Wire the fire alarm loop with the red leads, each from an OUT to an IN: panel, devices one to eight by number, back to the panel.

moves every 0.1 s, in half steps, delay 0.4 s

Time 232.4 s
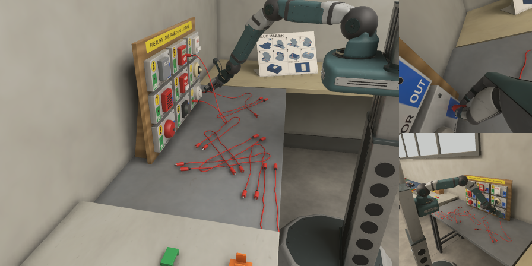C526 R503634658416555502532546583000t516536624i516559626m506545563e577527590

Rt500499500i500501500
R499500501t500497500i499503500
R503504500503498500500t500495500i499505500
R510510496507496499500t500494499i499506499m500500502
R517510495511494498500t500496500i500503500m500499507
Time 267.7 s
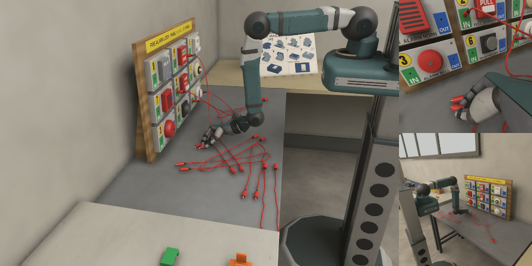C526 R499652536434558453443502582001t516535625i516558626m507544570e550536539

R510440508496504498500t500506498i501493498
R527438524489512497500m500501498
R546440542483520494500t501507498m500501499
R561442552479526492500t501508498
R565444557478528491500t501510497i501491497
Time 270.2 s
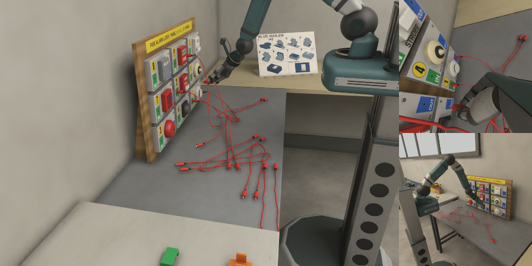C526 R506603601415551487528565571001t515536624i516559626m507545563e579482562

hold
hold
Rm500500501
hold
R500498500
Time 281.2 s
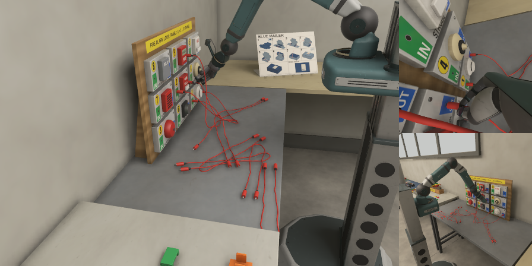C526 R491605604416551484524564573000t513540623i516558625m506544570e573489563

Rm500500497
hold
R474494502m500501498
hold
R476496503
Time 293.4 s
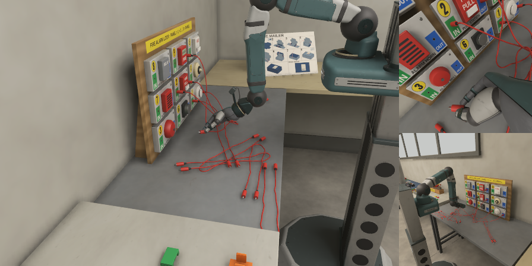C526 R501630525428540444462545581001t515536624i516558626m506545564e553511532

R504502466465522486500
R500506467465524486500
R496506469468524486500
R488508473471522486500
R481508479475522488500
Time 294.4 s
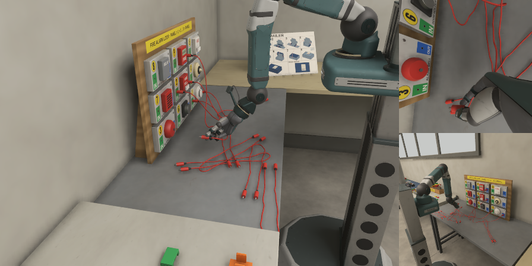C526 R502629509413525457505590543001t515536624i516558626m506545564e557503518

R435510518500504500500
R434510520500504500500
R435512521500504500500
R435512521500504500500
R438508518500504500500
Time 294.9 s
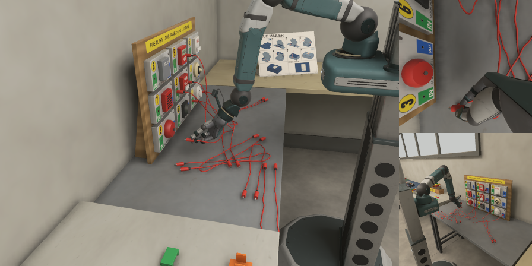C526 R487632511411526463511592537001t515536624i516558626m506545564e555507519

R463504512
hold
R500500503
hold
hold
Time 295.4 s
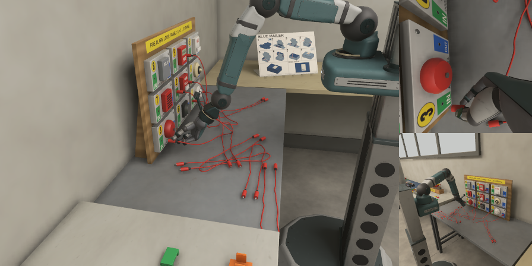C526 R469635516409526467513592537001t515536624i516558626m506545564e552515522

hold
Rt503514495m500500499
hold
R499498501499502499500
R496498501496504493500
R490498501496506487500
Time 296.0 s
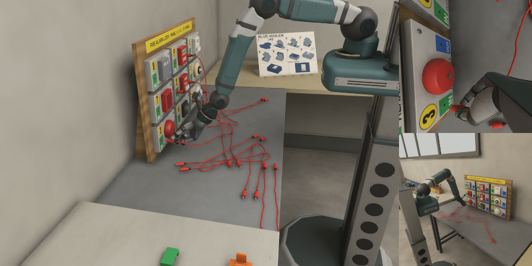C526 R469635517409526467513592537001t515536624i516558626m506545564e552516522

R487500501495506486500
R487500501496506487500
R489500502498504491500
R490498504
R493500504500502500500
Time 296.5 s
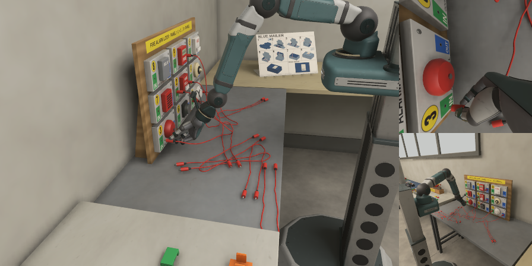C526 R468635517409529469517592535001t515536624i516559626m506545563e552515522

R494500503499502501500
R496500501497504503500
R494500500497504506500
R496502498497504514500
R497504500498502518500
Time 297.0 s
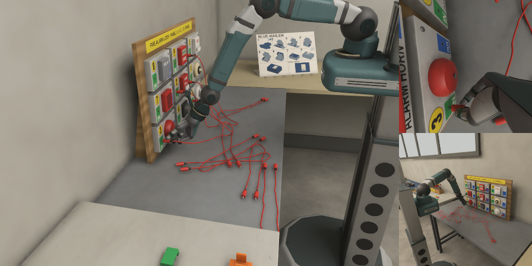C526 R465635518411535472525591532001t515536624i516559626m506545563e552516522

R496500504505494509500
R494496505514484498500
R494494505513484488500
R493494504508492485500
R494496500498504489500
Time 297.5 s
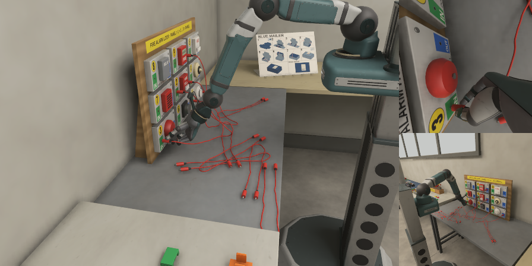C526 R465635518408528473520594529001t515536624i516559626m506545563e551518522

R494498497490512495500
R494500497490514504500
R496502498491510511500
R496502498495504515500
R494502500501498516500
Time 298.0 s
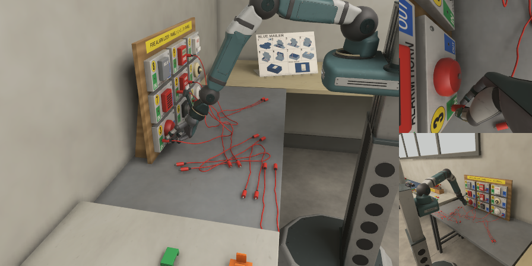C526 R464635518412536469524590537001t515536624i516559626m506545563e552516523

R494500503510490505500t502512496i502486495
R494494505515484492500
R493494504508492488500
R493496501498504489500
R494498497494508497500
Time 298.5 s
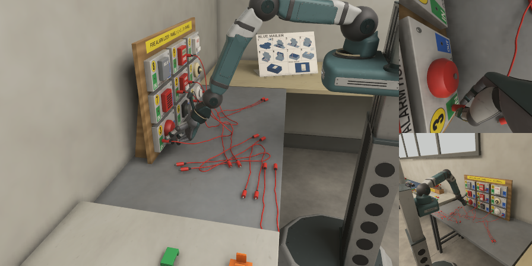C526 R464635518408527472518594530000t515536624i516559626m506545563e551518522

R494500497495506507500
R494502500497504508500
hold
hold
hold
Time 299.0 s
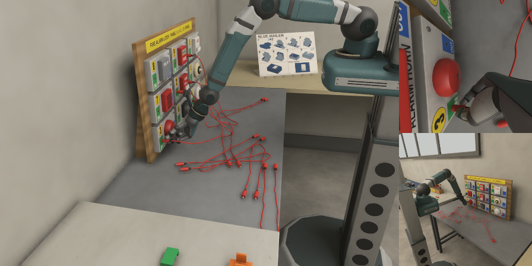C526 R464635518411534470524591534000t514536624i516559626m506545563e552516523

R497498500t502508498i501491497
Rt500502499i500498499
Rt500499500i500501500
R499500499t500496500i500503500
R504506496500498503500t500494500i499505500m500500501
R510510493501498507500t501494500m500499505
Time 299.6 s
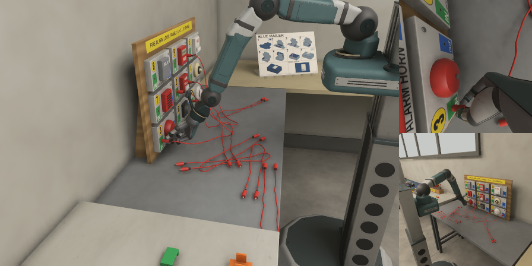C526 R464635518409531471521592533001t514536624i516559626m506545563e551517523

R515510492500498508500t501497500m500499504
R516508494500498511500i500500499m500499507
R513504496
R509502498498500504500i500499500m500501504
R504500499500500503500m500501503
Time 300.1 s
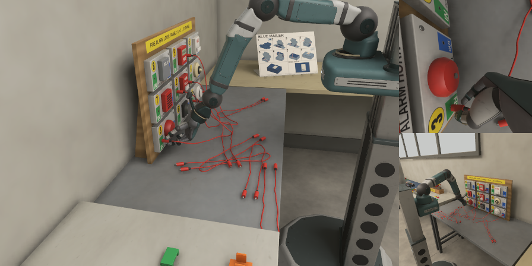C526 R465636517409528471518593533009t514531624i515564626m506544564e551518522

Rm500500502
Rm500500502
Rm500500502
hold
hold
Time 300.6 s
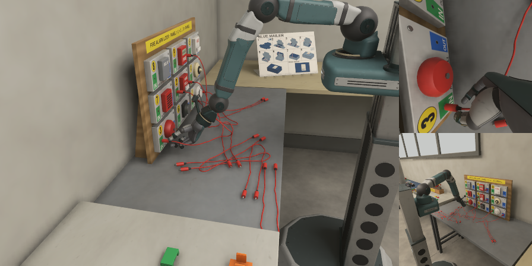C526 R468637516407523470512594533010t515530624i515565626m507544572e551519522

R499496501
R499492501t500504501i501494500
hold
Rt500504500
Ri500496499
Rt501507498i501492498m500500498
R497500500t500502499i500497499m499500500
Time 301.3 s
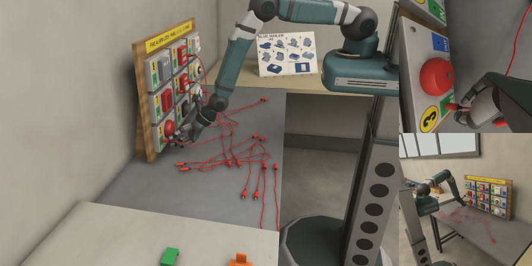C526 R467636516407523470512594533007t515531624i515562626m507544574e551518522

R493500501t501506498i501494498m500500499
R489498502t501511497i502489496m500500497
R487498504t501514496i502486495
R481496503t502513496m500500497
R477496505m500500497
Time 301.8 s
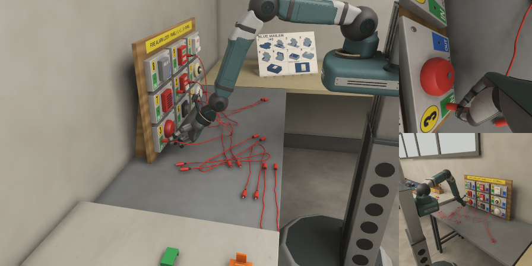C526 R467636516407523470512594533000t515536624i516556625m506544573e551518522

R477494505t503513495i503485494m500500497
R477494505501500501500m500500497
R476494503
Rt503509497i502489496m500500497
Rt502504499i501494498
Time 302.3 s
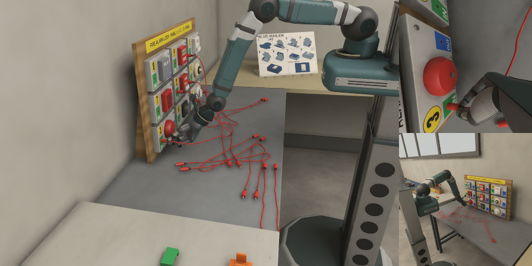C526 R466636517408524470513593533000t514538623i516555625m507544569e551519522

Ri501495498m500500499
Rm500500502
hold
R479494503
R484496504
R492496500
R499498499500500503500m500500501
R501498499
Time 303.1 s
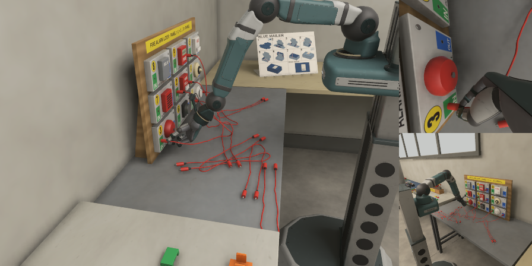C526 R465636517408524470514593534000t514538623i516556625m507544567e551519522

R501498499t501501500i500497499m500500502
Rt501495500i499504500m500499504
R500498500500500500500t501491501i499508500m500500505
Rt500491501i499509501m500499504
R501500499t500495501m500500502
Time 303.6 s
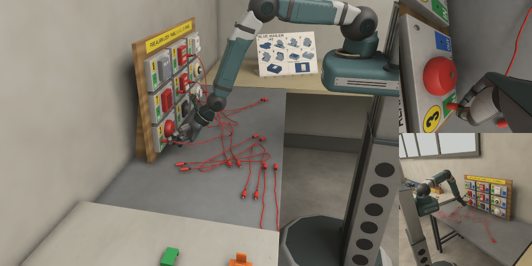C526 R466636517408523470512593533000t515538623i516556625m507544568e551519522

Ri500503500m499500501
hold
Rm500500501
hold
hold
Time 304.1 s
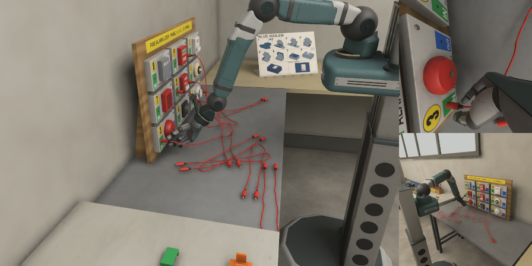C526 R466636516408523469512593533010t515529624i515565626m507543573e551518522

R518496505
R538492509
R555490504
R565488494500498500500
R576488485501494501500
R582488480504490502500
R574490481513482499500
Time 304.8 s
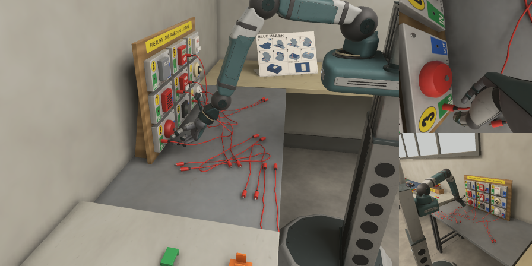C526 R472635517408523470512593534011t515528625i516566625m507543575e552516522

R563492483521472500500
R546492488534462502500
R533494492542452502500
R526494493547448501500
R524494494547446501500
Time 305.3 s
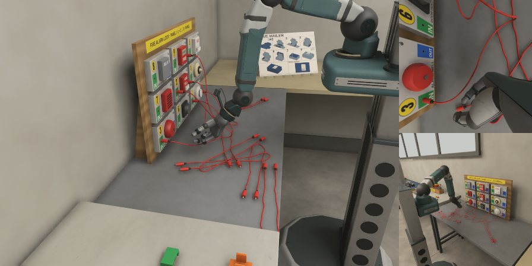C526 R492632513411526461508591541011t515528625i516566625m507543575e555507520

R523494493548444502500
R522494491548442502500
R523494490547442501500
R523492490547442501500
R523494490547440501500
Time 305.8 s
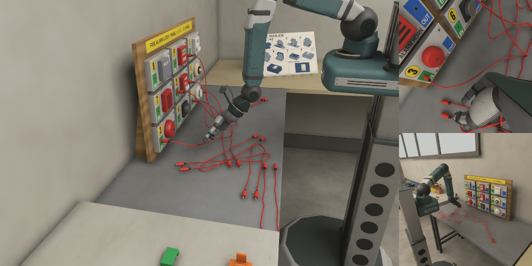C526 R501631510435546439480567572011t515528625i516566625m507543575e556503521

R522496488547440501500
R522498485545440502500
R522500485544440501500
R522500485544440501500
R522502485542438502500
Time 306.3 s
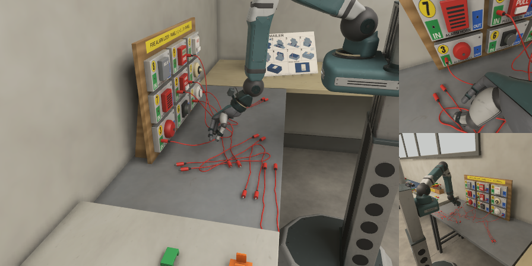C526 R509630508469574440438532571011t515528625i516566625m507543575e559497521

R522504485542436502500
R522504483542438502500
R523508484541438503500
R523516484537442504500
R520534487527456503500
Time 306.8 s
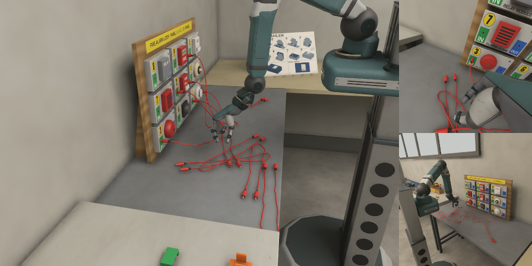C526 R516631506496594466406508533011t515528625i516566625m507543575e561494519

R516548491517472501500
R509536495508486500500
hold
hold
hold
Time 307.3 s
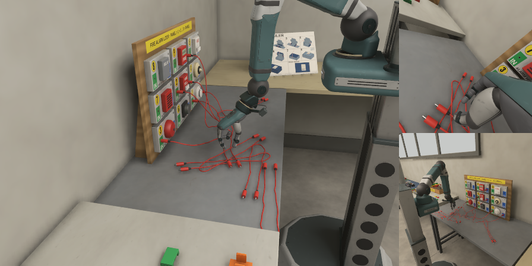C526 R522637503503600498401502486011t515528625i516566625m507543575e561495515

hold
R496522490500498500500
R492542483500496500500
R491546484
R495538488500498500500
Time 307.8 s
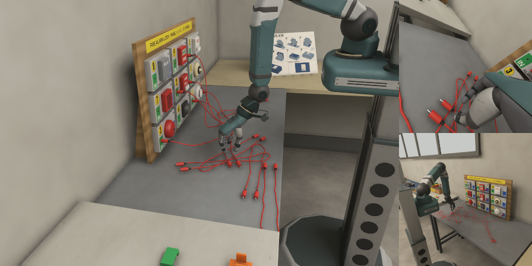C526 R523640503503600501402503482011t515528625i516566625m507543575e559499513

R499530493
R500522497
hold
R500502500
hold
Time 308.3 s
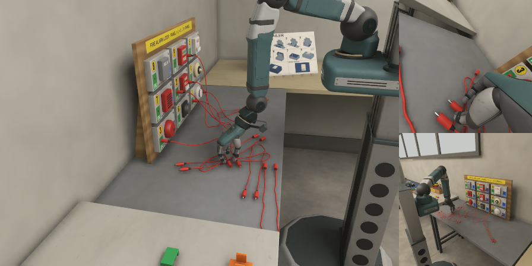C526 R521650500503600501402503479011t515528625i516566625m507543575e556508511

Rt500506500i500497501
hold
Rt500506500i500496501
Rt500505500i501494500
Rt500505500i501492500
Rt500501499
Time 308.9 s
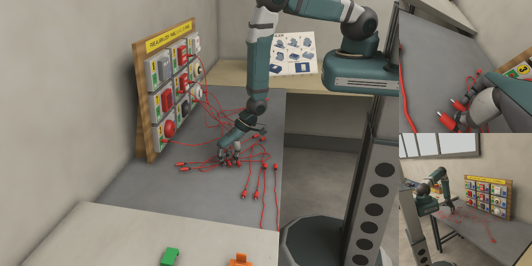C526 R521652499502600500402502479008t515531625i516564626m507543575e555511510

Rt500503499i501494498m500500499
Rm500500497
Ri500496498
Rm500500497
hold
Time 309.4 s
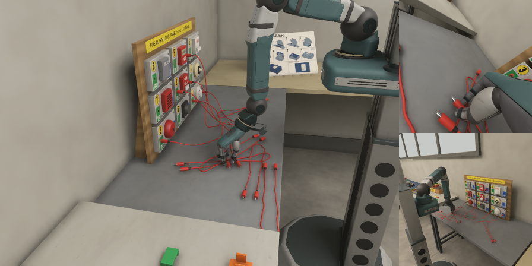C526 R520651499502600500402502479002t515535625i516561627m507543575e555510510

hold
hold
R498504504489518497500
R497504506476536498500
R495502507472542499500
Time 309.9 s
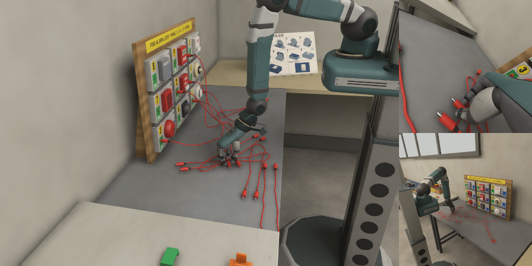C526 R521652499502600500402502479002t515535625i515560626m507544571e555511510

R494502508470542500500
R494502508469542501500
R497502508469540504500
R497504508469540507500
R500504508467538511500
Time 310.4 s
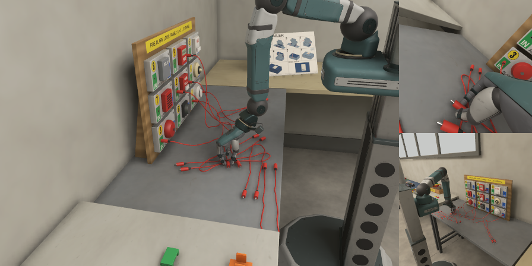C526 R520652499501599483400502504002t515534625i516559626m507544571e554512512

R500506508467536514500t501505499i501495499
R500508508467534517500
R501508507465530518500
R501510507464528522500
R501510507463526525500
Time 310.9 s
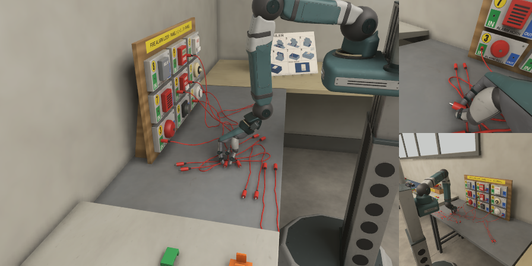C526 R518652500484589457408502539002t515534625i516560626m507544571e552517514

R503510506466520525500
R501508504479512516500
hold
hold
hold
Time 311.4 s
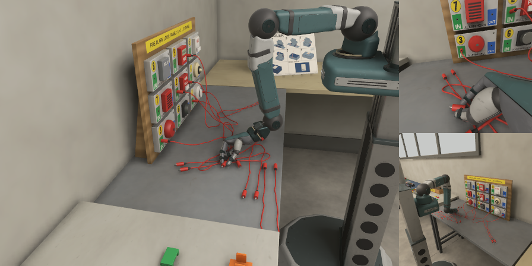C526 R518652501455565439421503561002t516534625i516558626m507543571e550531515

R499504501500500500500
hold
hold
Rt500511497i501492498
Rt500515495i501488496m500500497
Rt501518494i502485494
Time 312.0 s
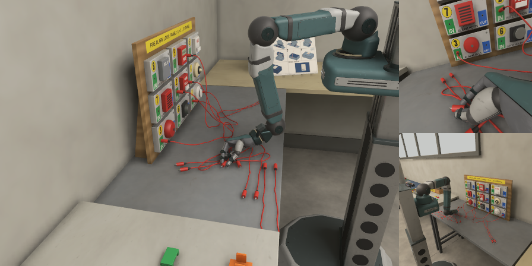C526 R518652501449558436423503564002t516534625i516558626m507543571e550537515

Rt501518494m500500497
R501492501m500500497
R501474501m500500497
R497456497t501515495i502487495m500500497
R498446491499500499500t500511497i501491497
R491454470490498492500t500510498i501492498m500501499
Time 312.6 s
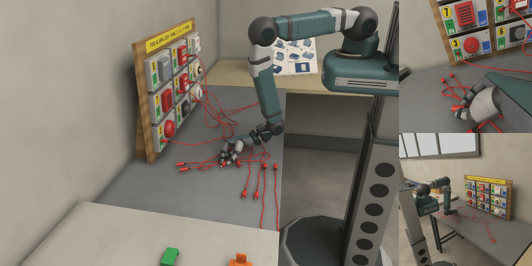C526 R517652501449558436423502564001t516534625i516557626m507544568e550537515

R480472440481498488500
R474488415475498482500t501509497
R470496402473500479500
R470500400474500478500t502510497i502489497
R471498397476502476500t501512497i502488496
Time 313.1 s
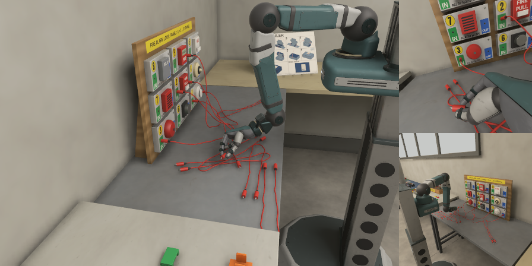C526 R517642498451558434423506563001t515535625i516558626m507544564e551525513

R471498397477504475500t501513496i502486495m500500499
R471500397479506474500t501515495i502485494
R472500401481508474500t502516494i503485494
R474498407483510475500t502517494i503484494
R479496424484512477500
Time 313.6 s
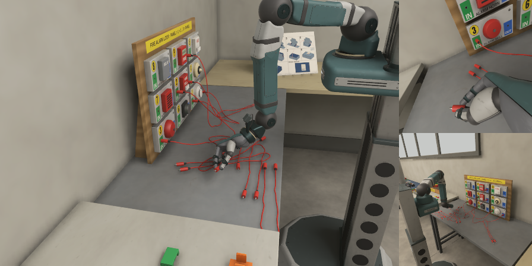C526 R509640472461548421427536558001t515535625i516559626m507545564e556519498

R486494443487514477500t502516495
R489492464488516481500
R493492487489516483500t502514496i502486495
R499490511491518484500t502510497i501490497
R507488531492520485500t502508498i501492498
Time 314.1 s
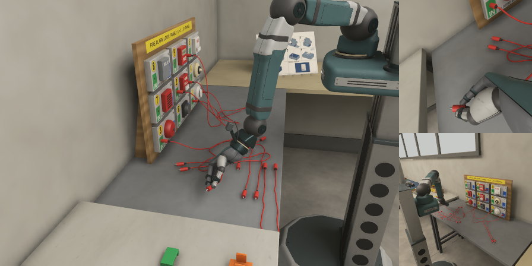C526 R502640446465542416444562554001t514536625i516558626m507545563e562518487

R513486556493520487500i501491497m500500501
R518484576495522491500
R520484590496522493500
R523484599496524493500t501511497i501490497
R524484603496526493500t501512496i501489496
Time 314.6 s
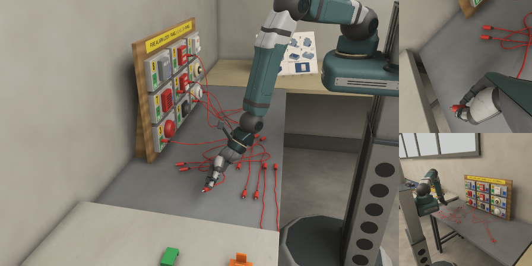C526 R500637444459540418462575555001t515535625i516559626m507545563e563514486

R524484603496526493500t501514496i502487496m500500499
R524484603496528493500t502515495i503486495
R522482604495528494500t502516495i503484494
R522484604496528496500
R519488604496528496500
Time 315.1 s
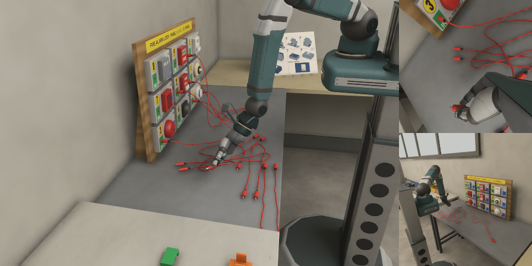C526 R506633469444540428483580558001t515535625i516558626m507545564e562504497

R514490604496530496500
R512494605497530497500
R508498607499528499500
R502502606499526499500t502514495i502486495
R497504603500526500500t502516495i502485495
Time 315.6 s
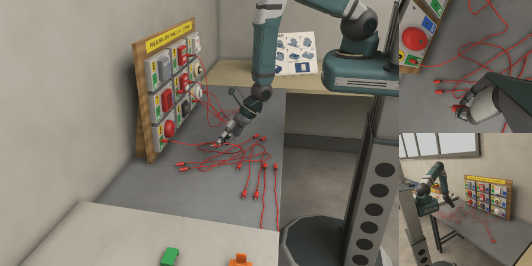C526 R512628498429541443503583556001t515535625i516558626m507545563e561497511

R490506596500522500500t501511496i501489496
R479508584500520500500t501513496i501487495
R470508571500516500500t501508498i501491497
R459508556500510500500
R449510542500508500500m500500501
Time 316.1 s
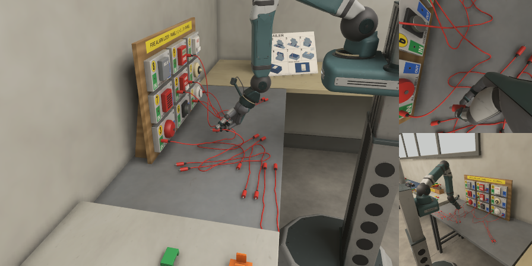C526 R513628526417541462518584551001t515535625i517558626m507545563e559496528

R441510533t501510497
R434510525500502500500
R433510521500502500500m500500501
R433510521
R453508516
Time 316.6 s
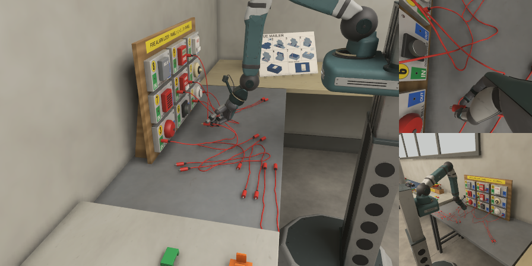C526 R503631544413541473525584548002t515534625i516558626m507545563e558499538

R480504508
R497500503500500500500
R501498501
hold
R481502506
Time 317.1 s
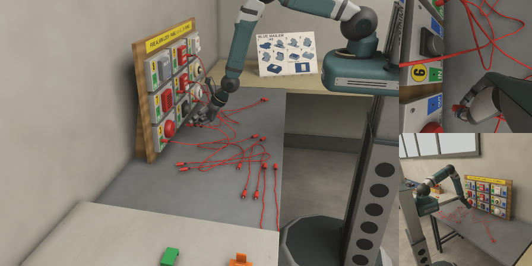C526 R487633549412541475526584548001t515535625i516558626m507545564e556506540

R454508512500502500500
R456508514
R478504506
hold
hold
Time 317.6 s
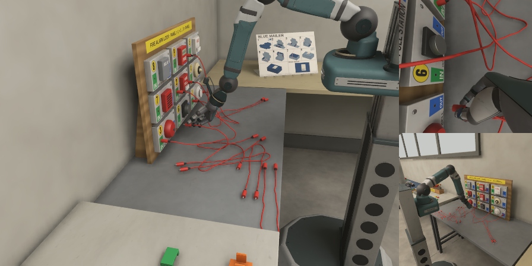C526 R484633550412541475526584548001t515535625i516558626m507545564e555507541

R501500501
hold
hold
R500500500
R490500501500498497500
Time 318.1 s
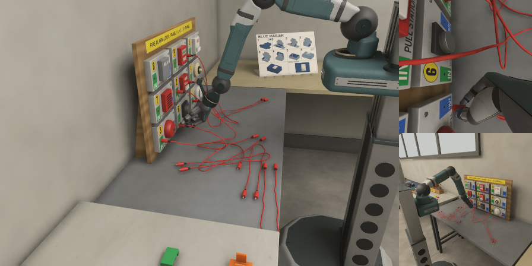C526 R478635551412541476526584548001t515535625i516558626m507545564e554510541

R481500503502496496500
R481500503
R487500504
R490500504500502500500
R494500503
